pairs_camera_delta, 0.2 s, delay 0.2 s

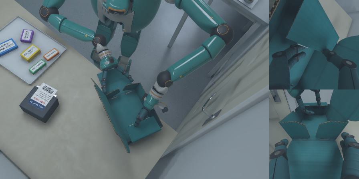R -83 -24 1198, 39 92 2, -86 37 -36, 126, tips 0 -76 145, 12 76 146, -12 76 146. L 18 143 1105, -47 79 40, -29 29 -91, 43, tips 0 31 146, 12 -29 147, -12 -29 146. Base. Camera 1963, 17 -42 -89

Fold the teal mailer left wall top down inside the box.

R: position x=+2 y=-2 z=-7 rotation rx=-0.7 ry=-0.1 rz=+0.2 grip=-10 thumb thumb_x=+0 thumb_y=+11 thumb_z=+1 index index_x=+0 index_y=-12 index_z=+1 middle middle_x=+0 middle_y=-13 middle_z=+1 | L: position x=+0 y=+0 z=+1 rotation rx=+0.1 ry=+0.1 rz=+0.0 grip=-1 thumb thumb_x=+0 thumb_y=-1 thumb_z=-1 index index_x=+0 index_y=+0 index_z=+0 middle middle_x=+0 middle_y=+0 middle_z=+1
